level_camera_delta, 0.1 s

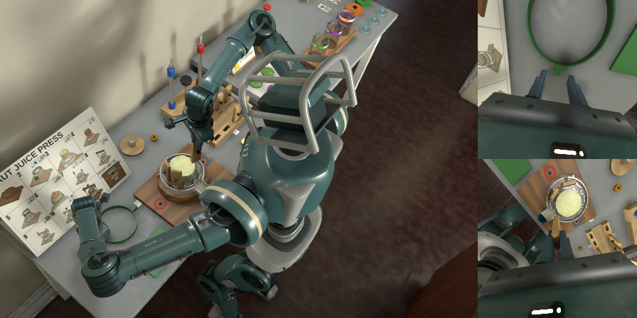R -12 1093 794, 0 100 2, -54 -2 84, 11. L -318 1346 581, -1 100 1, 80 1 -60, 39. Base. Camera 1395, 9 82 56, 99 -11 0

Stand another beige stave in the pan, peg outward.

R490519473499503500496 L500500500 B500500500
